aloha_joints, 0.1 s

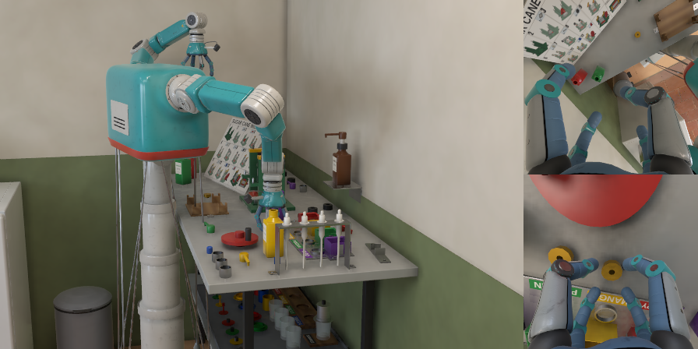R joints 34 89 -84 126 55 -50 14, 229 -422 31, -1 0 -100, 72 70 -1, 46, tips 0 -29 123, 29 0 123, 0 30 123, -29 0 123. L joints 80 89 -37 119 -57 115 -31, 309 348 478, -1 0 -100, -1 -100 0, 38, tips 0 25 123, 63 0 123, 0 -27 123, -63 0 123. Torso joints 590. Base. Camera -792 -2230 646, 47 86 -21, 88 -48 0
[1.401, 1.552, -0.653, 2.072, -0.998, 2.000, -0.549, 0.30, 0.000, 0.025, 0.123, 0.063, 0.000, 0.123, 0.000, -0.027, 0.123, -0.063, 0.000, 0.123, 0.590, 1.556, -1.461, 2.207, 0.964, -0.869, 0.252, 0.36, 0.000, -0.029, 0.123, 0.029, 0.000, 0.123, 0.000, 0.030, 0.123, -0.029, 0.000, 0.123, 0.590, 0.000, 0.000, 0.000]

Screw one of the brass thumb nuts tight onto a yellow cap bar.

[1.401, 1.553, -0.653, 2.072, -0.998, 2.000, -0.550, 0.30, 0.000, 0.025, 0.123, 0.063, 0.000, 0.123, 0.000, -0.027, 0.123, -0.063, 0.000, 0.123, 0.571, 1.518, -1.466, 2.167, 0.937, -0.858, 0.260, 0.36, 0.000, -0.029, 0.123, 0.030, 0.000, 0.123, 0.000, 0.030, 0.123, -0.030, 0.000, 0.123, 0.590, 0.000, 0.000, 0.001]
